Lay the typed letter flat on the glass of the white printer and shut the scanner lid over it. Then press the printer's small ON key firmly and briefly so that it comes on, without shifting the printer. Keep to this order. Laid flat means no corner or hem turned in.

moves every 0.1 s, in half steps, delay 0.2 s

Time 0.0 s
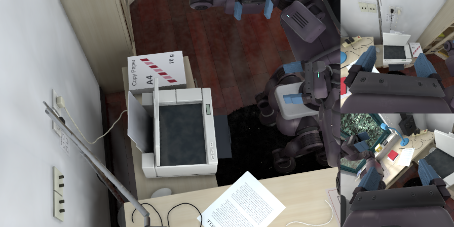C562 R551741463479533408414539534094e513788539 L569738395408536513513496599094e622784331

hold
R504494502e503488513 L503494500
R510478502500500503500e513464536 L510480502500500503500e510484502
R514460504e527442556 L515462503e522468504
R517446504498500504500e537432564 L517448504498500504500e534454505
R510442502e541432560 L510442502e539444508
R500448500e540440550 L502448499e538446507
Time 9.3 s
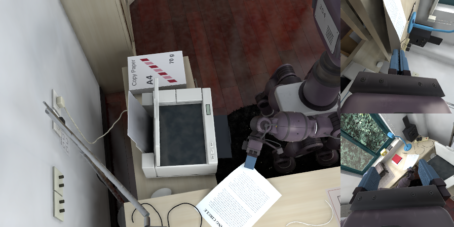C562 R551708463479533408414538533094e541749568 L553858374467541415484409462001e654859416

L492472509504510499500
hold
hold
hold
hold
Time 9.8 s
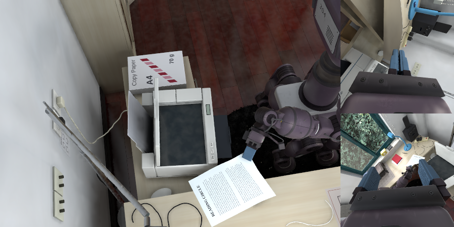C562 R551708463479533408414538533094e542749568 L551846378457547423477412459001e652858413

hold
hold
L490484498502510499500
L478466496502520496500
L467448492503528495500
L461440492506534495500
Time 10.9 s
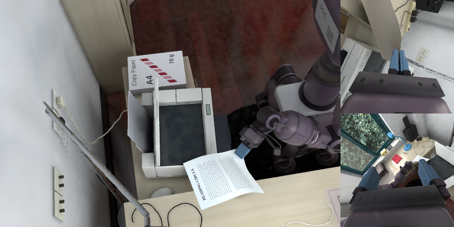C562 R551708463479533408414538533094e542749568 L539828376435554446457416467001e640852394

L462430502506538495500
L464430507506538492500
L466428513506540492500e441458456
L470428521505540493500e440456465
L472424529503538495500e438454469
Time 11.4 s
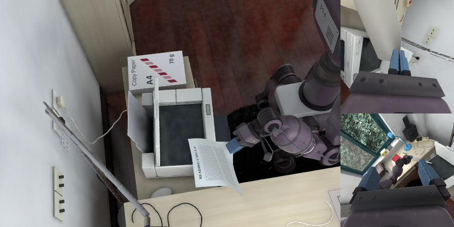C562 R551708463479533408414538533094e542749568 L531812376425560470444420479001e629844383

L474422544502538493500e434450475
L476426561502540493500e430452487
L477436581502540493500e431460499
L479452598502538496500e434468512
L479466611500536497500e440478526
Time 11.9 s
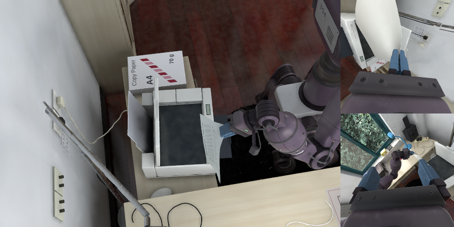C562 R551708463479533408414538533094e542749568 L524793386424565499435424500001e612832376

L481478615500534497500e446484536
L482488619502532499500e453490543
L482496619502530499500e458496547
L483500618500528500500e460498548
L483500618500528500500e461498550
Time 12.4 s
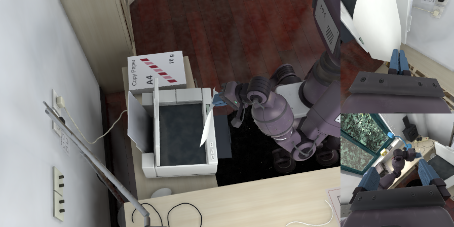C562 R551708463479533408414538533094e542749568 L520784418430567524437426522001e595826386

L485500619501528502500e462496554
L483500618501528502500e463492556
L485502617500528500500e465490554
L485500617500528500500e465488557
L483500618500528500500e466486559
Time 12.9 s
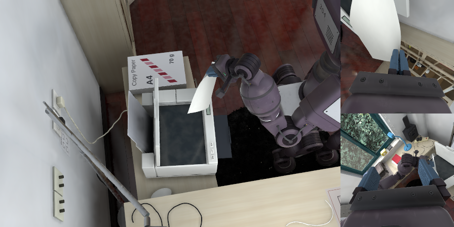C562 R551708463479533408414538533094e542749568 L516784449438567541445425537001e585824400

L483502618502526499500e467484560
L486506615501526502500e472486559
L487516610501526502500e482494555
L490548586503520503500e507518542
L493582556507514505500e534544524
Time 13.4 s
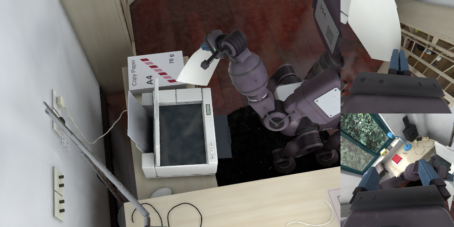C562 R551708463479533408414538533094e541749568 L514785479450567555456426550001e578821416

L499606517508506506500e558564500
L500608484508502506500e566566482
L505596451505500506500e569558464
L507582425504500505500e567548452
L508568406e565536444
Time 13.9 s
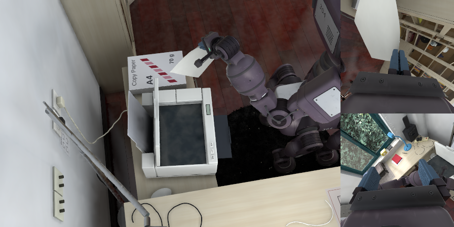C562 R551708464479533408414538533094e541749568 L513807487453562563463421549001e591834415

L508564400503500500500e562528443
L508560400503500503500e559522443
L507560401503500503500e559520446
L508562403503500503500e557516453
L505562405503498503500e554512458
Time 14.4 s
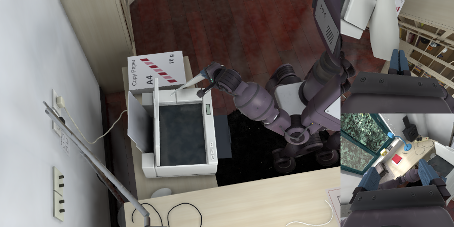C562 R551708464479533408414538533094e542749568 L514825463451559565465419547001e607842400

L505562411503498503500e549510465
L503564415505500503500e545510472
L503566418505500503500e540508476
L503564418504498505500e534506478
L501560419504498505500e528502481
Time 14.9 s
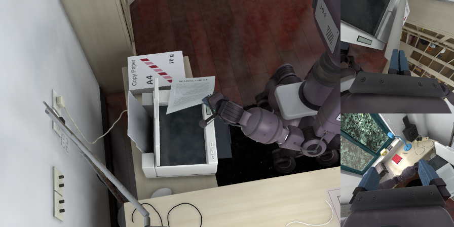C562 R551708463479533408414538533094e541749568 L514841439450555567467416544001e619844391

L500558418e518498481
L496550416501498502500
L496546416
L496540416500498500500
L494536417500498500500
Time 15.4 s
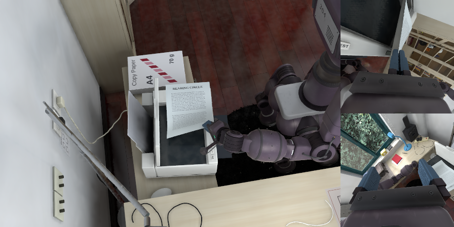C562 R551708463479533408414538533094e541749568 L512856418448551568469414541001e624844385

L492528427
L490522437500498500500
L489518441
L487516442497496500500
L485514449
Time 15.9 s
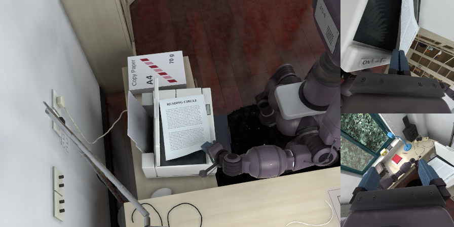C562 R551708463479533408414538533094e541749568 L510863401447551568468414540001e621841382

L483516462500496500500
L478516474500494500500
L477516486500492500500
L485510495
hold
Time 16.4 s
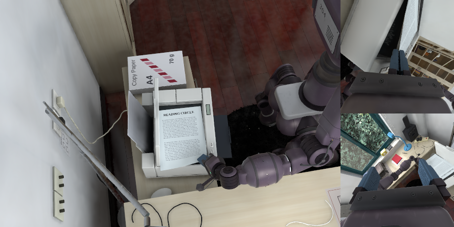C562 R551708463479533408414538533094e541749568 L505868389444551565467414539001e614836380

hold
hold
hold
L499500508500504500500
L500500516500508500500
L500498521500510500500
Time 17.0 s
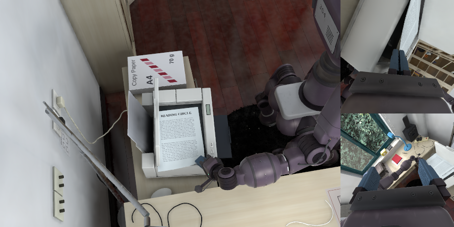C562 R551708463479533408414538533094e541749568 L503869389444551565467414539001e613836381

L501500520500510500500
L501500513500508500500
L500500506
hold
hold
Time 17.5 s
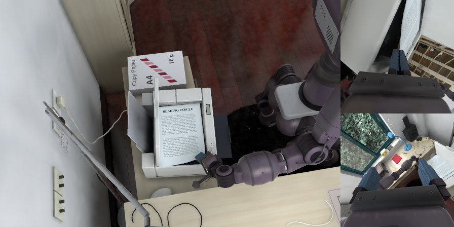C562 R551708463479533408414538533094e541749568 L504869393449551569469414541001e612836382

L500500497500502500500
L499500496500506500512
L496496498
L497492500
L511490485
